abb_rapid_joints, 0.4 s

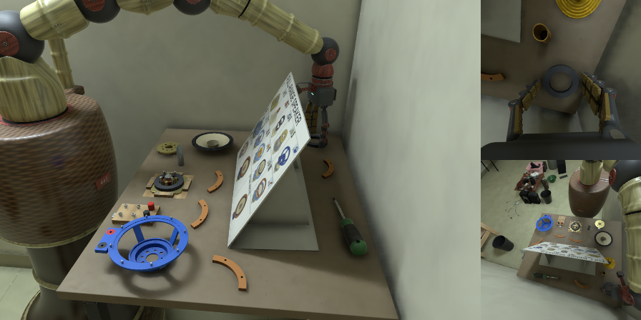R joints -30 67 10 42 0 60 0, 743 411 22, 0 1 -100, -50 87 0, 92. Torso joints 243. Camera 828 -681 539, -26 83 -49, 95 30 -1
MoveAbsJ [-29.8,67.0,10.0,42.3,0.3,60.1,-0.1], vmax, fine, tool0;
g_MoveTo 92.2;
Set_torso [243.4];

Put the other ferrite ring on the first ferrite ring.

MoveAbsJ [-29.8,67.4,9.7,41.8,0.3,60.6,0.0], vmax, fine, tool0;
g_MoveTo 74.1;
